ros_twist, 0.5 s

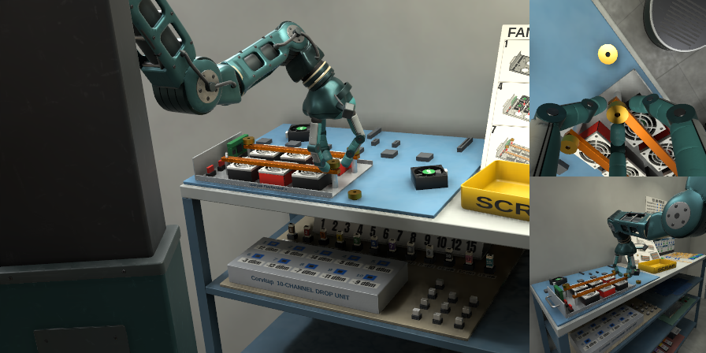R 431 -312 949, 0 0 -100, 12 99 0, 31, tips 0 -24 152, 21 12 153, -20 12 152. Base. Camera -955 -338 1444, 93 11 -35, 8 -99 -11

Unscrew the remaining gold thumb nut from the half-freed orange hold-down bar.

twist: {linear: {x: 0.001, y: 0.000, z: 0.000}, angular: {x: 0.00, y: 0.00, z: -2.09}}
gripper: {position: 0.033}
thumb: {thumb_x: 0.000, thumb_y: -0.002, thumb_z: 0.000}
index: {index_x: 0.000, index_y: 0.000, index_z: 0.000}
middle: {middle_x: 0.000, middle_y: 0.000, middle_z: 0.000}
cmd_vel: {linear: {x: 0.000, y: 0.000}, angular: {z: 0.000}}
